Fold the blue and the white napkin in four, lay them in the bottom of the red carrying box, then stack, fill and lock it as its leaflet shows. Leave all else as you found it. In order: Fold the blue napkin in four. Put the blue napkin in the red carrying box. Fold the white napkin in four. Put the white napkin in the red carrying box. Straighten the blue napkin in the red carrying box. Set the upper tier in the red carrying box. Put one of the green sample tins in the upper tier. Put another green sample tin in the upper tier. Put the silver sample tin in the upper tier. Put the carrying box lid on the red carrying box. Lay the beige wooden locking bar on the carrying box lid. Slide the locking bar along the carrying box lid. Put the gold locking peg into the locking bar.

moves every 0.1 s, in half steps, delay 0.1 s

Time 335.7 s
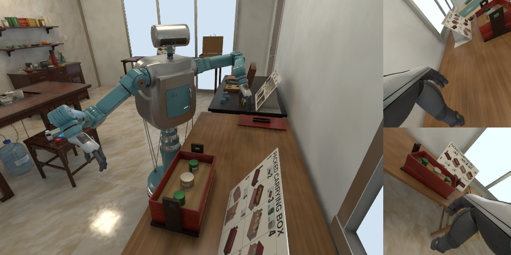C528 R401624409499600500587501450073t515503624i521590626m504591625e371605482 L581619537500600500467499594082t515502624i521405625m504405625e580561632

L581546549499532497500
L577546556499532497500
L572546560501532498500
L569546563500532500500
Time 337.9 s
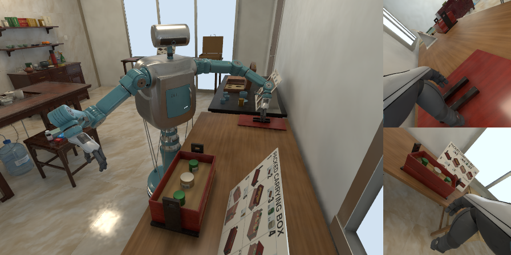C528 R401624410499600500587501450073t515503624i521590626m504591625e371605482 L624656577500600500530500596082t515502624i521405625m504405625e580578631

hold
hold
L500500500
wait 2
Lt501498500i500503500m500503500
Lt501495500i500505500m500505500
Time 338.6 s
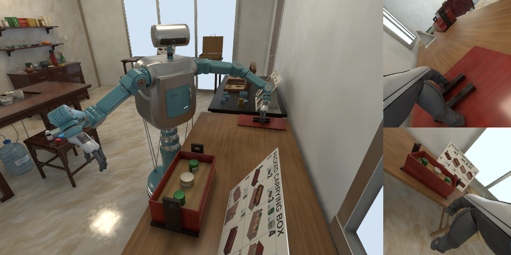C528 R401624409499600500587501450073t515503624i521590626m504591625e371605482 L624660577500600500530500596082t515502624i521405625m504405625e580580630

Li500505500m500505500
Lt500496500i500505500m500505500
Lt500496500i500505500m500505500
Lt500495500i500505500m500505500
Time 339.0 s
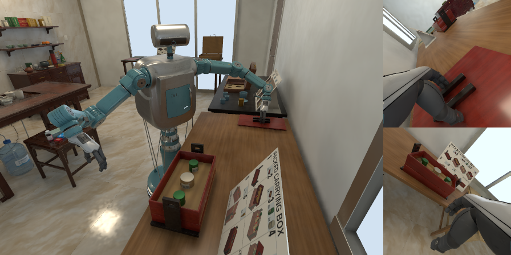C528 R401624409499600500587501450073t515503624i521590626m504591625e371605482 L624660577500600500530500596070t515497624i521412625m504411625e580580630

Li500505500m500505500
Lt500496500i500505500m500505500
Lt500496500i500505500m500505500
Lt500496500i500505500m500505500
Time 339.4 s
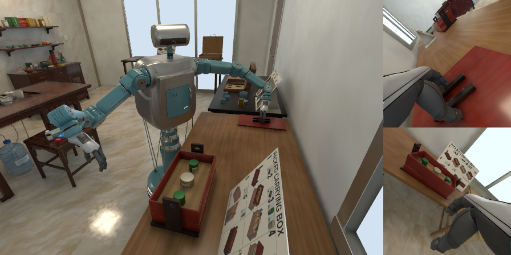C528 R401624409499600500587501450073t515503624i521590626m504591625e371605482 L624660577500600500530500596059t515492624i521418625m504417625e580580630

Lt500496500i500505500m500505500
Lt500496500i500499500m501500500
Lt500496500i500499500m500499500
Lt500496500
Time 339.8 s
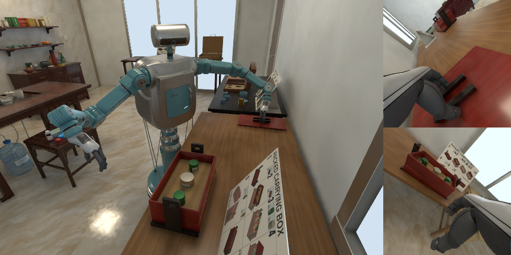C528 R401624409499600500587501450073t515503624i521590626m504591625e371605482 L624660577500600500530500596052t515487624i521420625m504421625e580580630

Lt500496500
Lt500496500i500503500m500502500
Lt501485498i500510499m500506499
Lt501475494i500517497m500509498
Lt502472493i499518497m500510498
Lt502471492i499520496m500512497
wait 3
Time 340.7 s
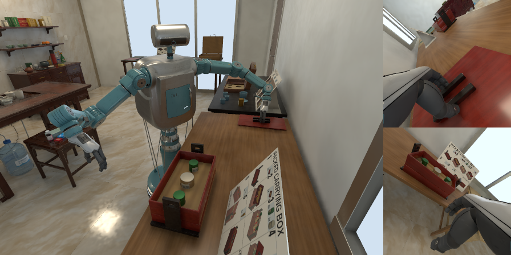C528 R401624409499600500587501450073t515503624i521590626m504591625e371605482 L624660577500600500530500596046t515483624i521422625m503421625e580580630

hold
L499476497
L490454493500496500500
L465444473500488500500
L436446453500482500500
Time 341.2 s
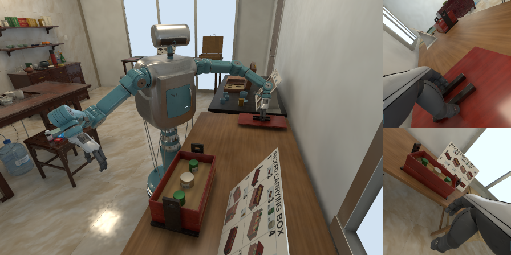C528 R401624409499600500587501450073t515503624i521590626m504591625e371605482 L623654576500600500527500596046t515483624i521422625m503421625e580577632

L420454441500478500500e482466547
L415462438499474502500e488472532
L412466436499474502500
L412466436499474502500
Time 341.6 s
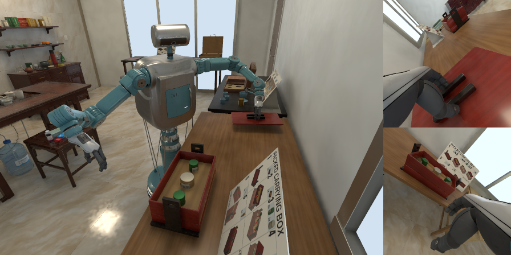C528 R401624409499600500587501450073t515503624i521590626m504591625e371605482 L606646564500600501511499599046t515483624i521422625m503422625e576571641

L412464436499474502500
L412466436499474502500
L413466434497474501500
L413468437499474502500
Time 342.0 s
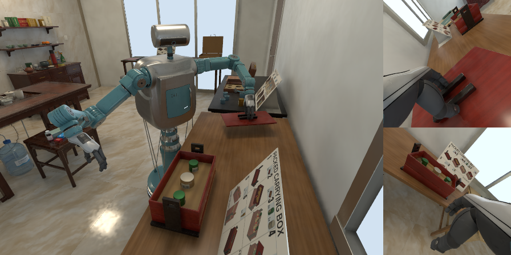C528 R401624409499600500587501450073t515503624i521590626m504591625e371605482 L588639550500600501493499600046t515483624i521422625m503422625e576568642

L413468437499474502500
L414468435499474502500e524490432
L416466436500474500500e525486414
L416466436500472500500e523482399
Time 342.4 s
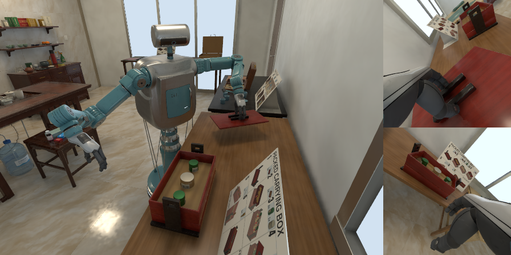C528 R401624409499600500587501450073t515503624i521590626m504591625e371605482 L570633537500600501475499597046t515483624i521422625m503422625e580567631

L413466437497472501500
L413466437497474501500
L413468437500474500500
L413468437500474500500e478480356
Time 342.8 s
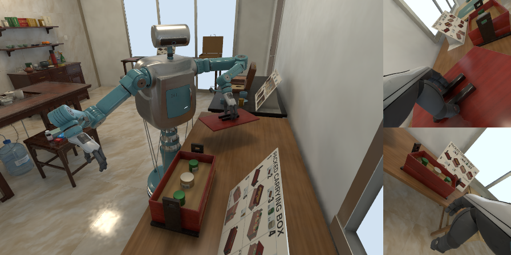C528 R401624409499600500587501450073t515503624i521590626m504591625e371605482 L552626523500600500457500590046t515483624i521422625m503422625e584564608

L413468437499474502500e465478360
L415466438499474502500e452480367
L417468439500476500500e441480375
L420468441500478500500
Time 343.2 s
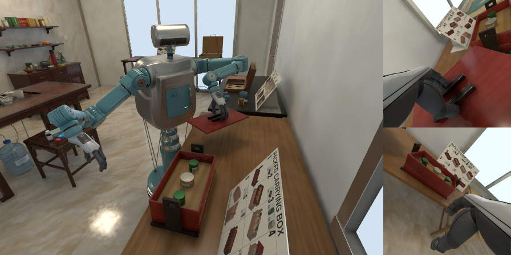C528 R401624409499600500587501450073t515503624i521590626m504591625e371605482 L534620510500600500440500580046t516483624i521422625m503422625e578560579

L435474452500482500500t501471493m501511498
L454482467500486500500
L477490484
hold
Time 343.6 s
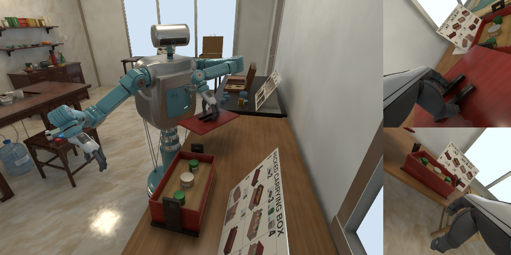C528 R401624409499600500587501450073t515503624i521590626m504591625e371605482 L522616501500600501431500572046t515483624i521422625m504422625e566558560

hold
hold
hold
hold
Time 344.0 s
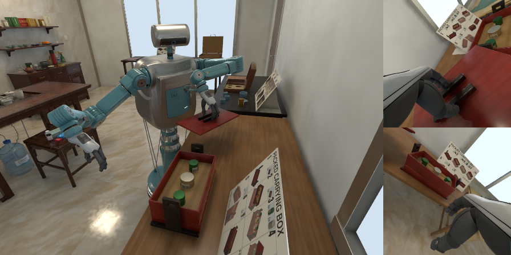C528 R401624409499600500587501450073t515503624i521590626m504591625e371605482 L521616501500600500431500572046t515483624i521422625m504422625e565558559

B501496502
B501490505
L498498499500498500500 B502483509
B504476512
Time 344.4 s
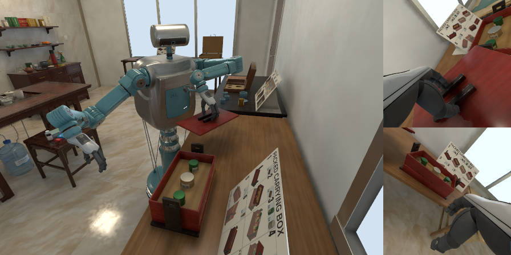C528 R401624407499600500587501451073t515503624i521590626m504591625e370605480 L521616500500600500430500572046t515483624i521422625m504422625e564558558

B505469515
L499498497 B506462518
B507456521
B508451524
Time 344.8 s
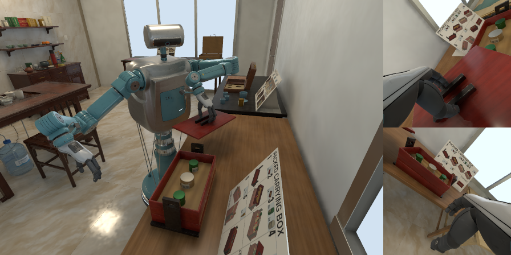C528 R401624392499600500590501455073t515503624i521590626m504591625e367605466 L515616491500600500426500567046t515483624i521422625m504422625e557558552

B508447526
B509443528
B510439530
B511436532
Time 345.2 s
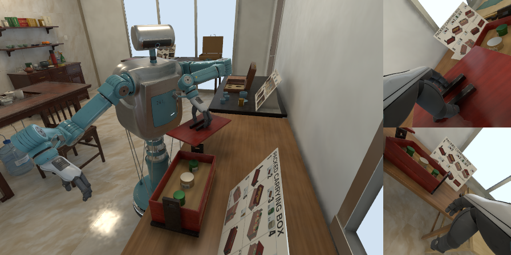C528 R402624369499600500593501463073t515503624i521590626m504591625e362605440 L508616477500600500421500561046t515483624i521422625m504422625e545558542

B511433533
B512431533
B512431533
B512431534
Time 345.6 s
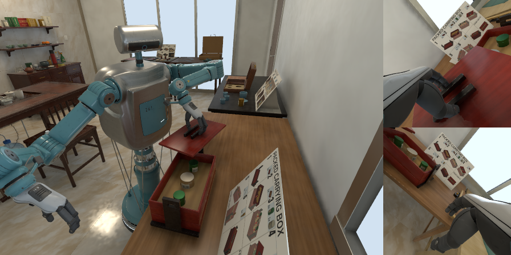C528 R406624340499600500596501473073t515503624i521590626m504591625e360605407 L501616458500600500415500553046t515483624i521422625m504422625e531558526

B512431534
B511432533
Lt503471492 B511435532
B511438531
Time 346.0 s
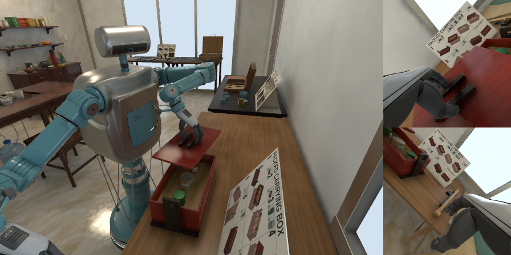C528 R414624311499600500599501483073t515503624i521590626m504591625e360605373 L495616438500600500410500544046t515483624i521422625m504422625e518558509

B510441529
B509444527
B508449525
B507454523
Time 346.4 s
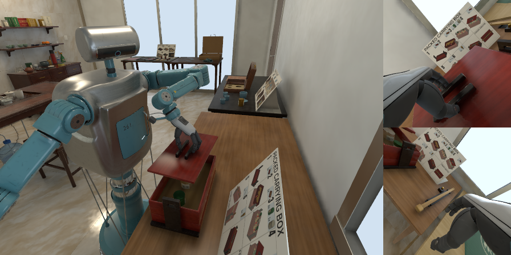C528 R423624287499600499600501492073t515503624i521590626m504591625e364605343 L492616421500600500406500535046t515483624i521422625m504422625e508558494

B506460520
B505466517
B504472513
B503479510
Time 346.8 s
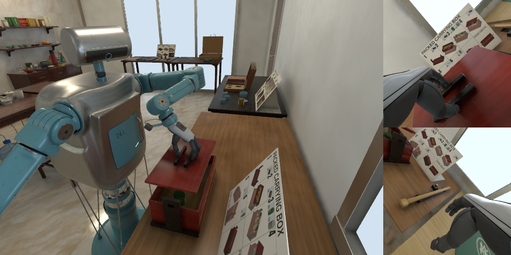C528 R429624272499600499600501498073t515503624i521590626m504591625e368605323 L491616410500600500405500530046t515483624i521422625m504422625e503558482

B502486507
B501493503
hold
hold
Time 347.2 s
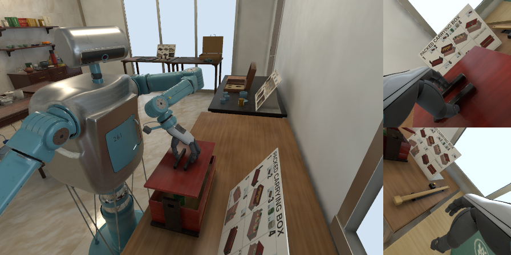C528 R432624267499600499600501499073t515503624i521590626m504591625e370605316 L491616406500600500404500528046t515483624i521422625m504422625e501558478

hold
hold
L500500500
L504510505
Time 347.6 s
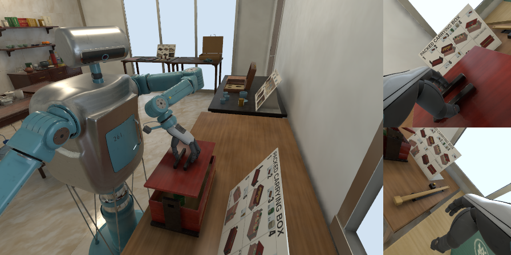C528 R431624267499600499600501499073t515503624i521590626m504591625e369605316 L491616406500600500404500528046t515483624i521422625m504422625e501558478

L508522506501500498500
L504530505
L502532501
L500538500
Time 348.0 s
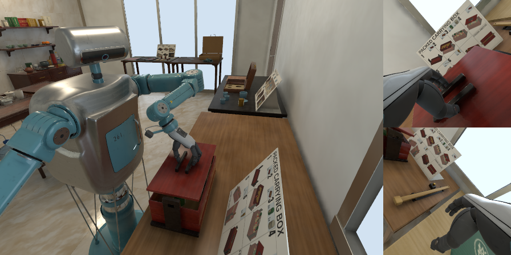C528 R432624267499600499600501499073t515503624i521590626m504591625e369605316 L492621407500600501404500528046t515483624i521422625m504422625e501560478

L500542500
L500536500
L500526500
L500518500e498506495
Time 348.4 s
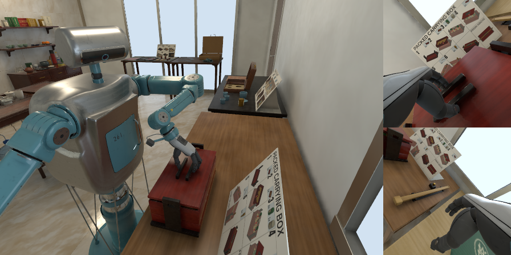C528 R432624267499600499600501499073t515503624i521590626m504591625e369605316 L492629407501600501404500528046t515483624i521422625m504422625e501566478

L500514500e499502497
L500506500
hold
hold
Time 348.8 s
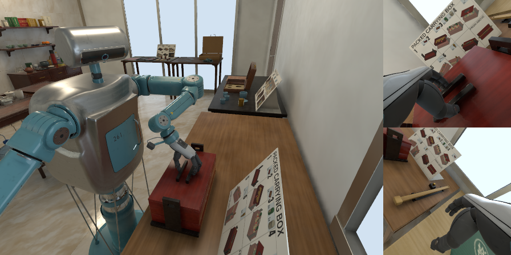C528 R431624267499600499600501499073t515503624i521590626m504591625e369605316 L492632407501600500404500528046t515483624i521422625m504422625e501567477

hold
R513508509500488500500t500503500i500498500m500497500 L500500500t502478496i500515498m500509498
R530518520500474500500t500509500i500492500m500492500 Lt500492499i500505499m500503499
R550528530500458500500t500512500i500489500m500488500 Lt500501500i500499500m500499500
R561536539500448500500t500512500i500489500m500488500 Lt500501500i500499500
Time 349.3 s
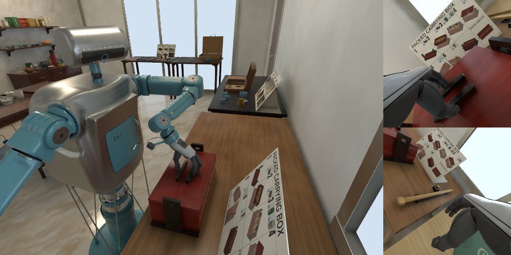C528 R436627270499600499599501512062t515508624i521585626m504585625e371605315 L492632407501600500404500528048t515484624i521421625m504421625e501567477

R566540541501442498500t500511500i500488500m500488500 L499490502t500501500i500498500m500498500
R568540542501440498500t500510500i500493500m500495500 L499480502t500501500i500498500m500498500
R570540543500440500500t500502500i500494500m500495500 L500470500t500506500i500495500m500494500
R571540546500440500500t500503500m500497500 L500466500t500511500i500490500m500491500
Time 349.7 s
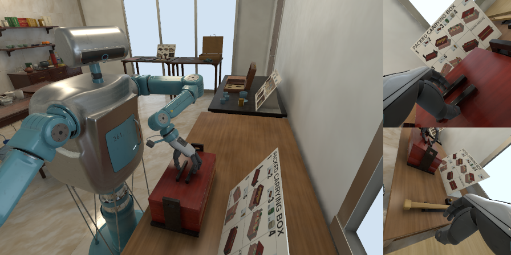C528 R450635279500600499586501552037t516521624i521573626m504573625e380602311 L492629407501600500404500528052t515486624i521419625m504419626e501566478

R569542545503442499500t499500500m500499500 L500470500t500508500i500493500m500494500
R569542545503442499500t500506499i500496499m500498499 L500478500i500497500
R568542542500442500500t500501500i500499500m500499500 L500488500
R563540540498446499500t500504500i500497500m500498500 Li500501500
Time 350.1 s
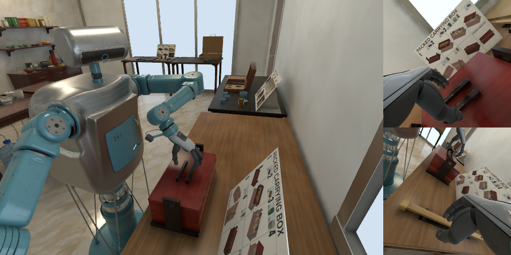C528 R464644288500600500556500583030t515524624i521569625m505570625e398602310 L492624407501600500404500528068t515495625i521411625m504412626e501563478

R544538528500462500500t500499500i500501500m499500500
R524534515500480500500
R508522506t500499500
R502508501498498499500
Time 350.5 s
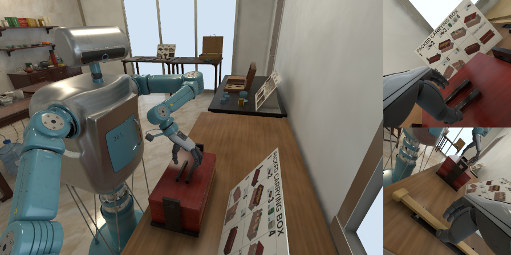C528 R472651293500600500535500594031t515524624i521569625m504570625e414602313 L492623407501600501404500528068t515495624i521412625m504412626e501563478

hold
R500500500
hold
R505508503
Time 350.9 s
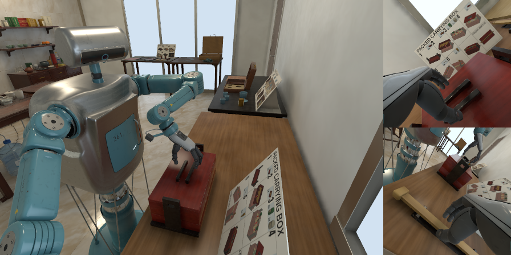C528 R472652293500600500534500594031t515524624i521569625m504570625e414602314 L492623407501600500404500528068t515495624i521412625m504412626e501563478

R514524507
R516536508503498499500
R509540505
R504532502
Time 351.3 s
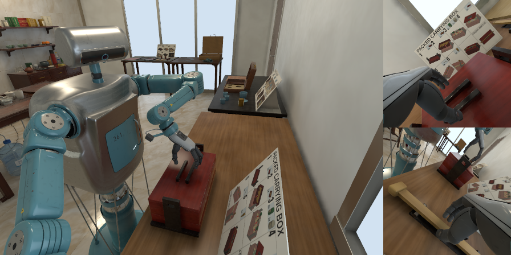C528 R475657295500600501534499594031t515524624i521569625m504570625e417603315 L492624407501600500404500528068t515495624i521412625m504412626e501563478

R500516500
hold
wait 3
Rt500506501i501496500m500495501
Rt500507501
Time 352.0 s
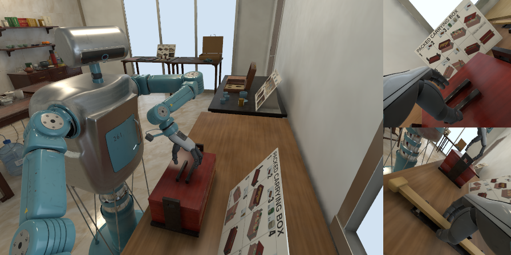C528 R475660295500600501534499594031t515524624i521569625m504570625e419604316 L492623407501600500404500528068t515495624i521412625m504412626e501563478

Rt500508500i501496500m500495500
Rt501510499i500496500m500493499
Rt501511498i500496500m500493498
Rt501512498i499496500m501493498
